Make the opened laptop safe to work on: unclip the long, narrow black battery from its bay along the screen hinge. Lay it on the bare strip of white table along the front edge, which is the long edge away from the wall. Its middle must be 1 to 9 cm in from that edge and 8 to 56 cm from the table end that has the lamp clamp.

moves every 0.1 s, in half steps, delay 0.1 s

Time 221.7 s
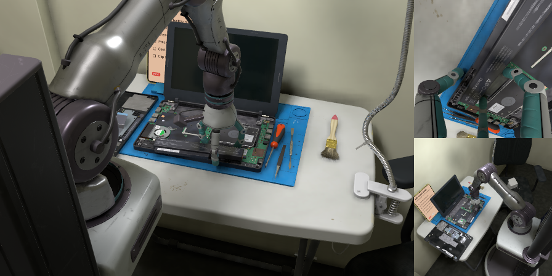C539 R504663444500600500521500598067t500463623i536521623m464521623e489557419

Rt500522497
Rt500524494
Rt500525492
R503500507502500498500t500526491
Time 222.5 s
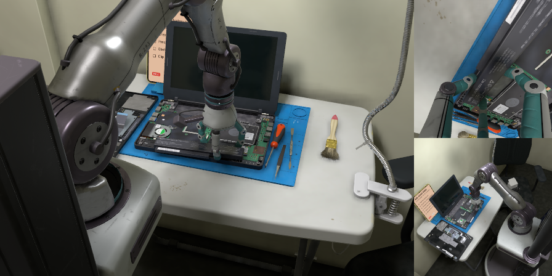C539 R504662443500600500521500598056t500482625i537522623m463521623e489557419

Ri497498500m503499500
hold
R503496507m503498500
R503490507
R501480504
R500472498
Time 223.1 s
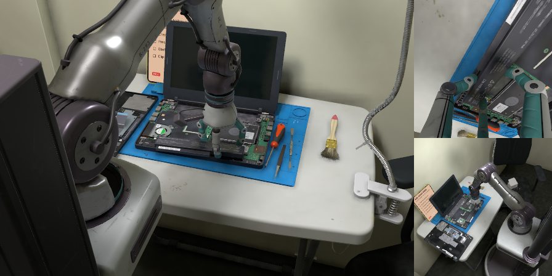C539 R504661444500600500521500598056t500483624i538522623m463521623e489555418

R500460498
R500456498
R500472498i496498500
hold
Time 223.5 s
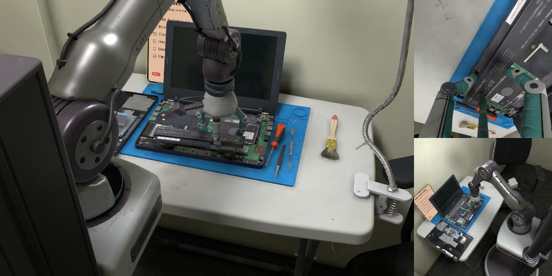C539 R504653444500600501521499598056t500483624i538522623m463521623e487550416

R500498498m504498500
hold
R499498496
R494500480500502500500
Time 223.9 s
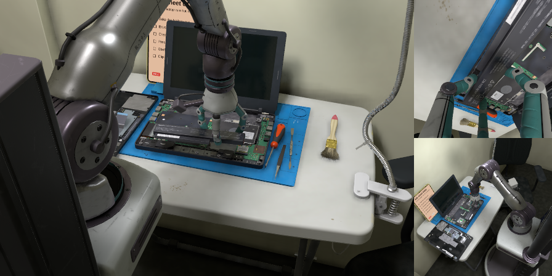C539 R504653444500600500521500598056t500483624i538522624m463521623e487549416

R488500462500504500500
R484500445500504500500
R480502434500504502500
R479504430500506502500
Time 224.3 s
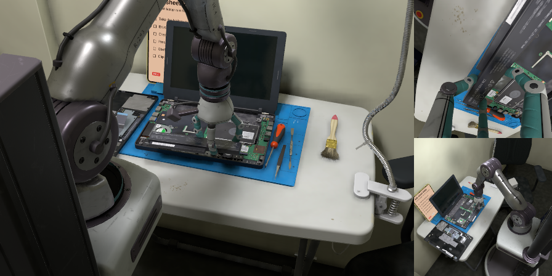C539 R501654433500600500524500597056t500483624i538522624m463521623e488545413

R480510432500506502500
R484522445500504502500
R486534460500504502500
R492536474
